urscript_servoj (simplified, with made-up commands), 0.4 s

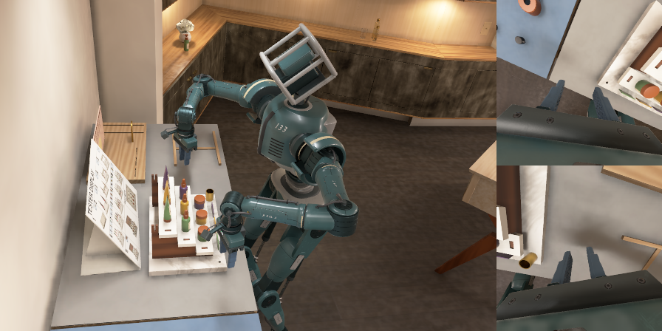R joints 70 63 -75 126 80 -93 49, 365 -243 107, 1 -1 -100, 21 -98 1, 28. L joints 110 69 -113 109 95 -84 38, 419 342 149, 0 0 -100, 0 -100 0, 54. Torso joints 438. Base. Camera 860 1216 1188, -39 -72 -58, -91 41 10
right: servoj([1.2198, 1.0919, -1.3006, 2.1914, 1.4020, -1.6269, 0.8562])
right: rq_move(190)
left: servoj([1.9159, 1.2095, -1.9644, 1.9095, 1.6604, -1.4643, 0.6683])
left: rq_move(130)
set_torso([0.438])
set_base([0.000, 0.000, 0.0000])

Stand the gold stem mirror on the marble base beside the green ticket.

right: servoj([1.2367, 1.2563, -1.2506, 2.0001, 1.4637, -1.6045, 0.2134])
set_base([0.000, 0.000, -0.0002])
